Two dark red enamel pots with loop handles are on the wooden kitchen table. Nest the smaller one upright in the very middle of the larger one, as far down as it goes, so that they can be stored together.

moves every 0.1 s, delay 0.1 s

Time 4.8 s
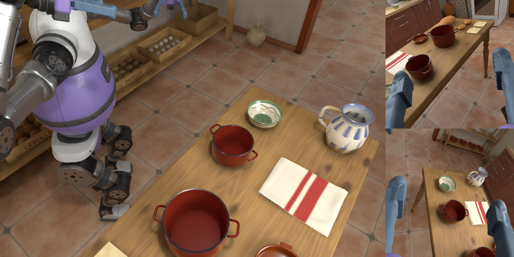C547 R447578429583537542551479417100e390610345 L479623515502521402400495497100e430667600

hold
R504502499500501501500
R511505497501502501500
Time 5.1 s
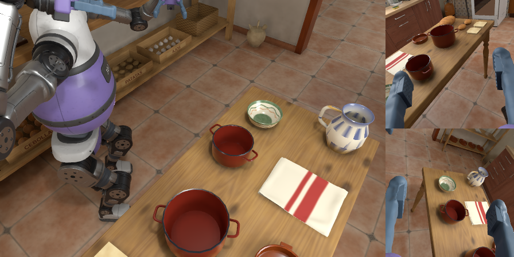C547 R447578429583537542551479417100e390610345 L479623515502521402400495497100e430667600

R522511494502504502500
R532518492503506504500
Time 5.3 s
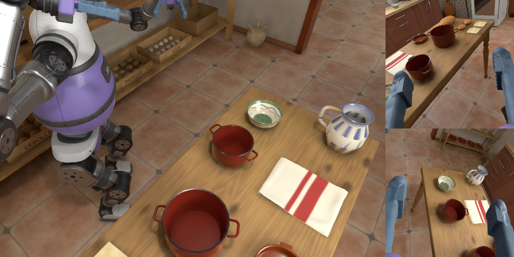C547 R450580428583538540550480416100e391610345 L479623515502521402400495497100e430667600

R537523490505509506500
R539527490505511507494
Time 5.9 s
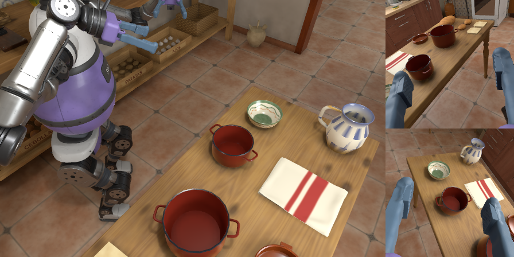C547 R475598421584548525530498405086e396611345 L479623515502521402400495497100e430667600

R532535492506514509500
R530536492506514509494
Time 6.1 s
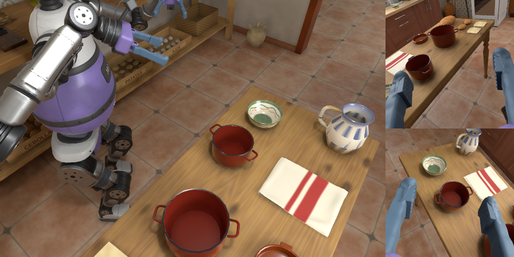C547 R482606419583552519520504402079e396609346 L479623515502521402400495497100e430667600

R528537493507514509500
R527537493507514508493e513474511
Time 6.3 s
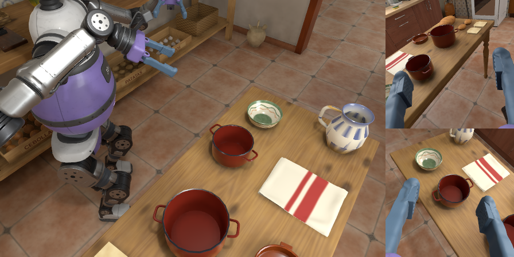C547 R489614418581557513509510401073e397602348 L479623515502521402400495497100e430667600

R525537493506514508500e518475513
R524538494507514509493e522477515
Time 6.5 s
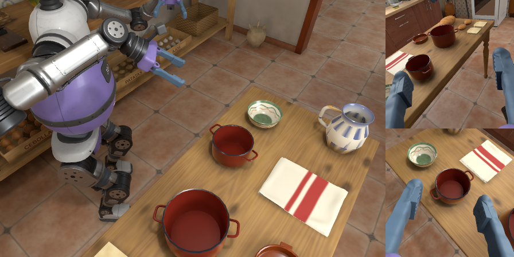C547 R495623416578562508497515401066e399596350 L479623515502521402400495497100e430667600

R524539494507514509500e525480516
R524540494507514509492
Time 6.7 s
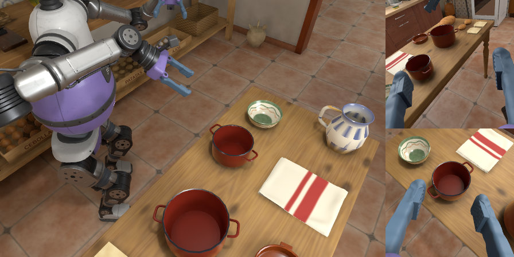C547 R500631415574567503486520403059e404591353 L479623515502521402400495497100e429667600

R523542494507514509500
R522544494506514508492
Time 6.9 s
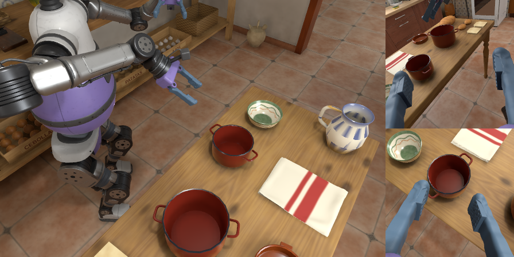C547 R504638414571571500477523405052e410587357 L479623515502521402400495497100e430667600

R521545494506513508500
R521546494506512508493
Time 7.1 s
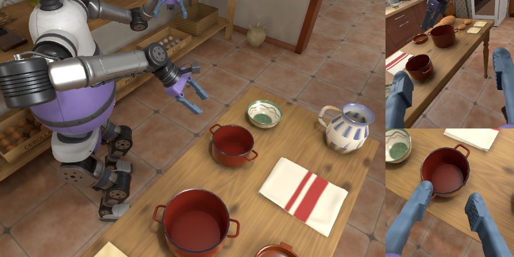C547 R510650412564577495463525411044e417585361 L479623515502521402400495497100e430667600

R520546494506512507500
R519546494506511507500
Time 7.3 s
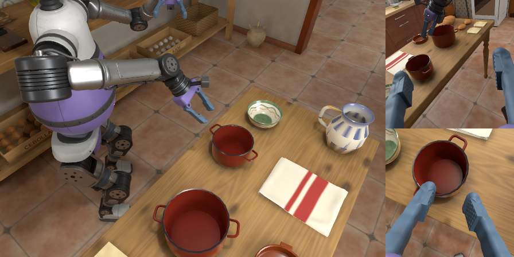C547 R515661410559581493453526416037e425586364 L479623515502521402400495497100e430667600

R518545494505509506500
R516543493504507504500
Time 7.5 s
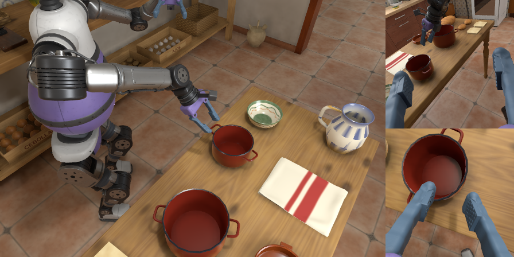C547 R519671409554584492445527421037e432588368 L479623515502521402400495497100e430667600

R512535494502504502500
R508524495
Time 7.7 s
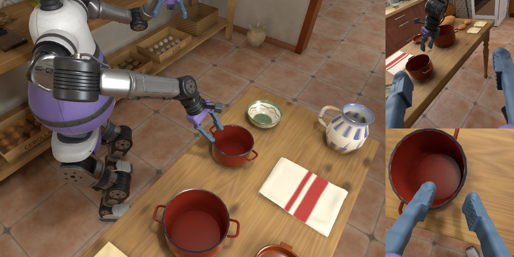C547 R522680407551586491440527425037e438591370 L479623515502521402400495497100e430667600

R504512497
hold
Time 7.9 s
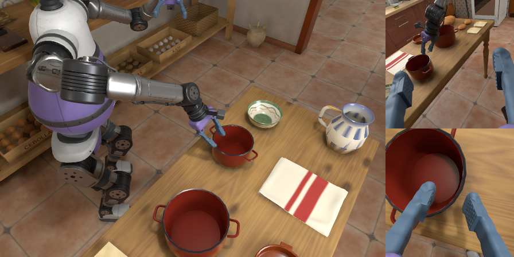C547 R523685407550586491440527425037e441593372 L479623515502521402400495497100e430667600

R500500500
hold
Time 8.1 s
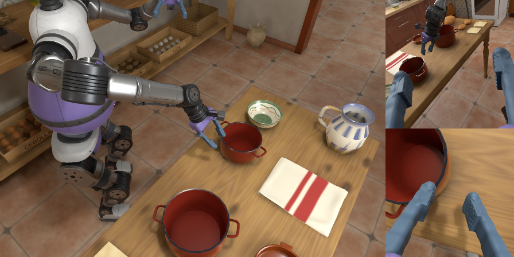C547 R524685406551586491440527425037e442594372 L479623515502521402400495497100e430667600

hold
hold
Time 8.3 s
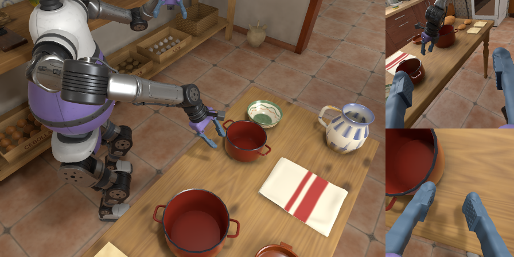C547 R524685407551586491440528425037e442594372 L479623515502521402400495497100e430667600

R501500500
R507500502
R514500504500501500500
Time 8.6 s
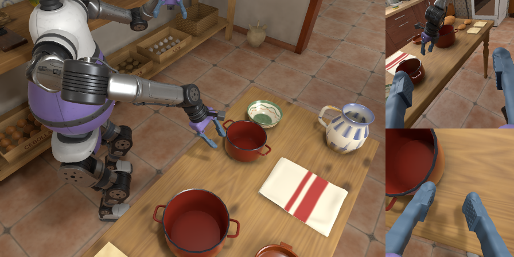C547 R524685407551586491440528425037e442594372 L479623515502521402400495497100e430667600

R522501506
R528504508500501500500
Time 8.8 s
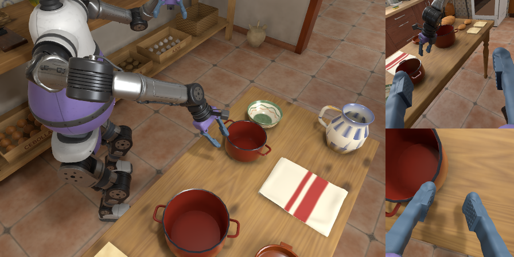C547 R528685408551586490439527425037e444594374 L479623515502521402400495497100e430667600

R528511506
R523518503
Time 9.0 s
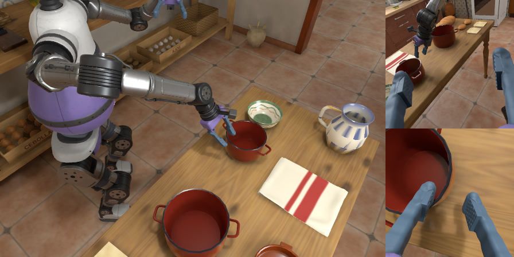C547 R535686409550586490439527426037e448595378 L479623515502521402400495497100e430667600

R514521501
R507521499
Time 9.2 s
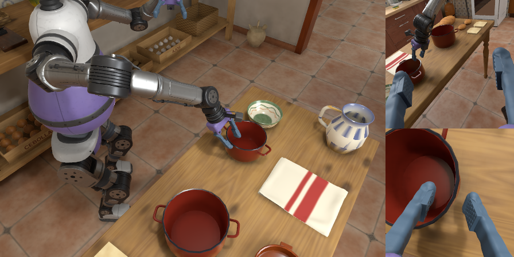C547 R538690410550586490439527426037e452598382 L479623515502521402400495497100e430667600

R503517498
R501512499
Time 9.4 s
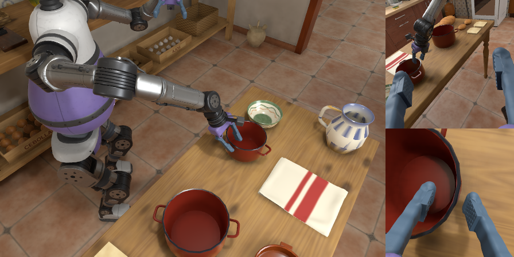C547 R540695410550586490439527426037e455601384 L479623515502521402400495497100e430667600

R500506500
hold
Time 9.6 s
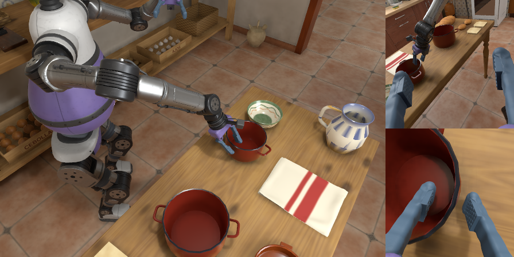C547 R540698409550586490439527426037e456603384 L479623515502521402400495497100e430667600

hold
R500500500500500500464
hold
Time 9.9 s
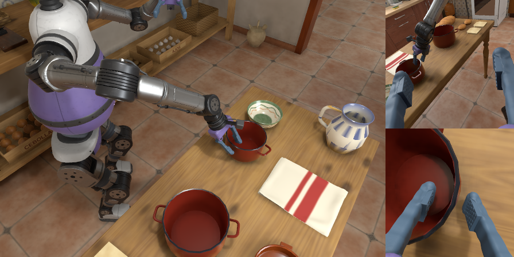C547 R540698409551586490439527426037e456603384 L479623515502521402400495497100e430667600

hold
hold
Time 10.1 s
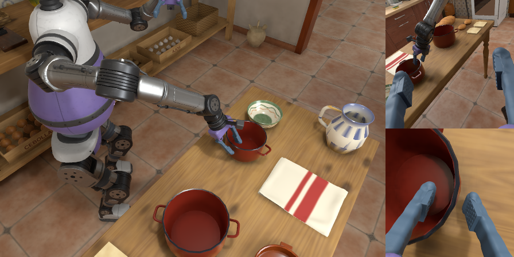C547 R540698409551586490439527426030e456603384 L479623515502521402400495497100e430667600

hold
R500499500
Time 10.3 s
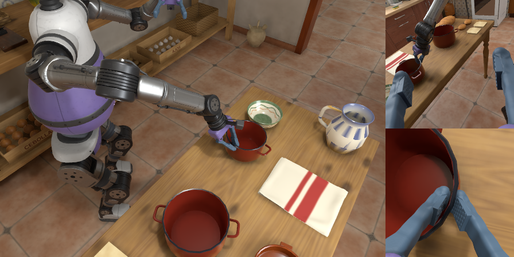C547 R540698409550586490439527426003e456603384 L479623515502521402400495497100e430667600

R500498500
R500495500502500498500
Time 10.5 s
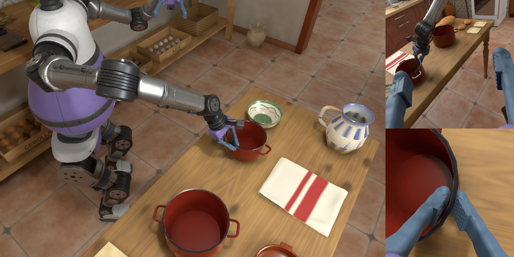C547 R540698409550586490439527426003e456603384 L479623515502521402400495497100e430667600

R500490501504500497500
R500481500504500497500
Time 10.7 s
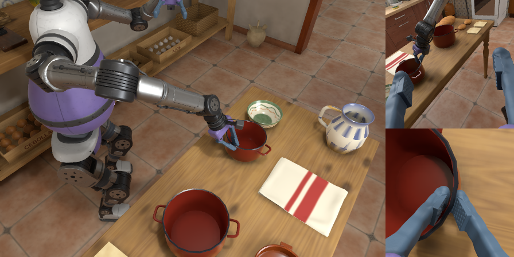C547 R540697409551585491439529426003e455603384 L479623515502521402400495497100e430667600

R500475500503500497500
R500475501
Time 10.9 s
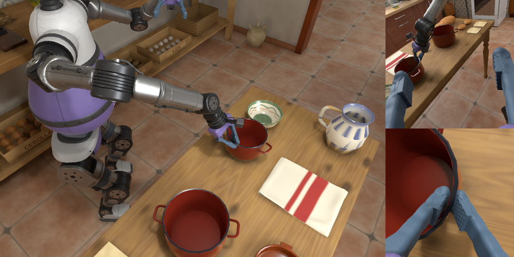C547 R540693409553585493440532427003e453601382 L479623515502521402400495497100e430667600

R500481500
R500489500
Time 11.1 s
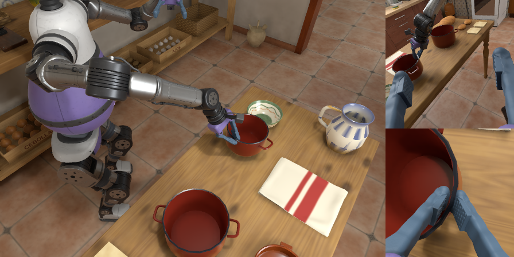C547 R540689409553584494440532427003e452599380 L479623515502521402400495497100e430667600

hold
hold
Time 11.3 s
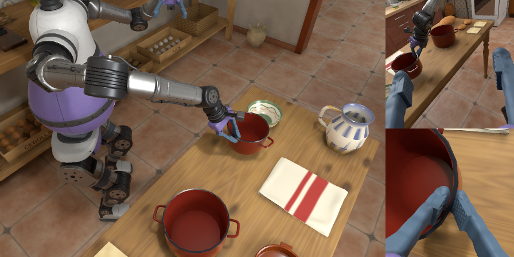C547 R540686409553584494440533427003e451598380 L479623515502521402400495497100e430667600

R500499500501500499500
R500498500
R497494496501501498500
R494489491501502498500
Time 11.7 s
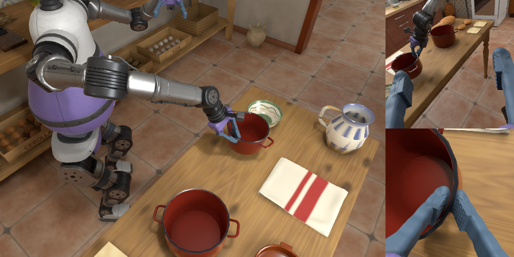C547 R540686409553584494440533427003e451598380 L479623515502521402400495497100e430667600

R489484484501503499500
R484480477501504500500
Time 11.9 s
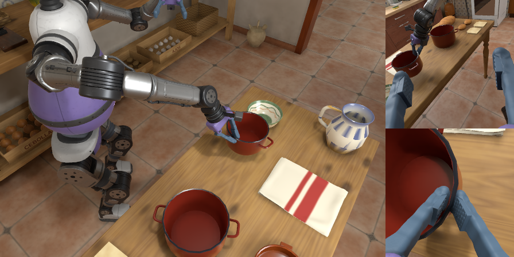C547 R538684406554584493439534429003e449597378 L479623515502521402400495497100e430667600

R480477471501506499500
R477476466500508499500e469497473
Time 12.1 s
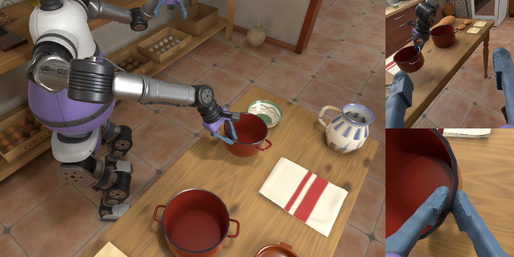C547 R534679401553584492436534431003e444595374 L479623515502521402400495497100e430667600

R475477463500509500500
R474479462500509500500
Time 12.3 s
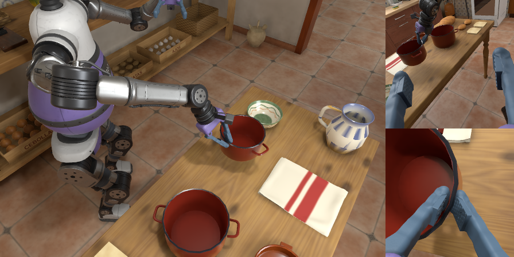C547 R529674393553584488432533435003e437594368 L479623515502521402400495497100e430667600

R474481461500509499500
R473482460500510499500
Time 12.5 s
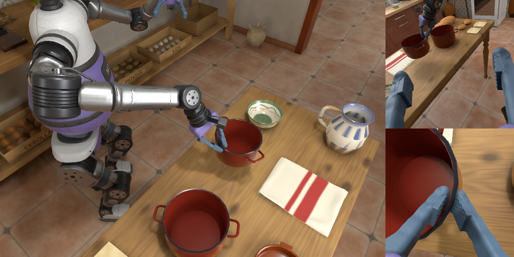C547 R523670385552584484428533440003e429594362 L479623515502521402400495497100e430667600

R473484460500510500500
R473485460500510500500
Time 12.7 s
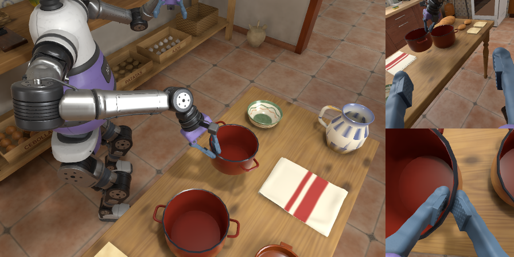C547 R519667378551584481424533444003e421596356 L479623515502521402400495497100e430667600

R473487460500510500500
R473490461500509499500e468551479
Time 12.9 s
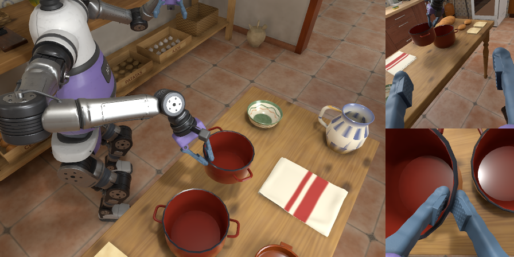C547 R513664369549584478420533449003e413601352 L479623515502521402400495497100e430667600

R477493466499507499500e478581482
R482496473500505499500e492599495 Le501501500
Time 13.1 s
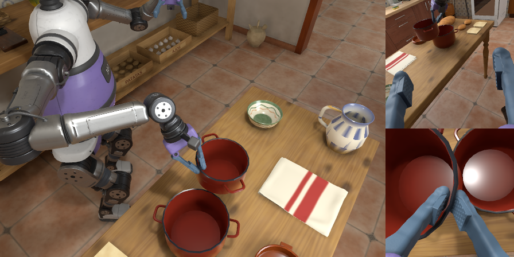C547 R505662358547584474417533456003e405611347 L479623515502521402400495497100e430667600

R483496475500505500500e497581503
R475499464500508500500e490561507
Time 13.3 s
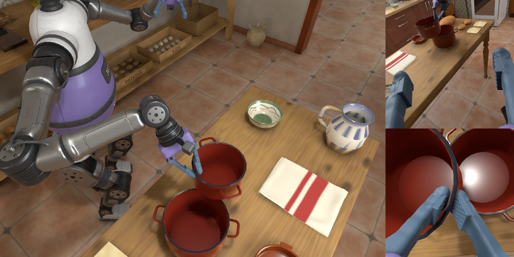C547 R503661354547584473416533458003e403630345 L479623515502521402400495497100e430668600

R472500460499507499500
R474503462499505499500
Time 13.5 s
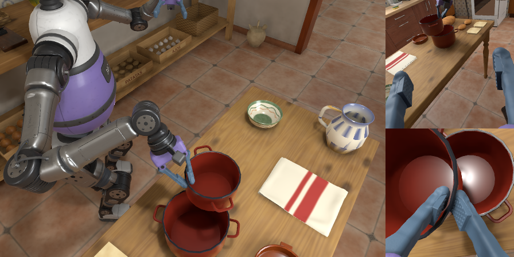C547 R497661346545584470413533463003e401643346 L479623515502521402400495497100e430667600

R477506467500503500500
R482506474
